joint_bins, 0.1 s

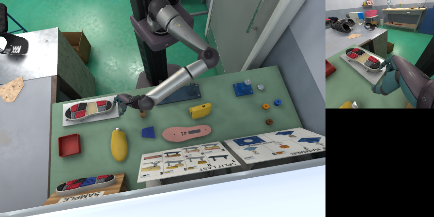R joints -5 94 -77 96 45 54 130, 273 -440 940, -5 -63 -78, -100 9 -1, 37, tips 15 11 124, 15 82 126, 7 44 74, -10 41 65, -22 40 58. Torso joints 779. Base. Camera 779 -410 1999, -32 15 -93, 56 83 -6

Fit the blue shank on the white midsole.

120 121 133 137 131 109 112 100 128 128 128 128 128 128 128 128 128 128 127 128 128 128 128 128 128 128 128
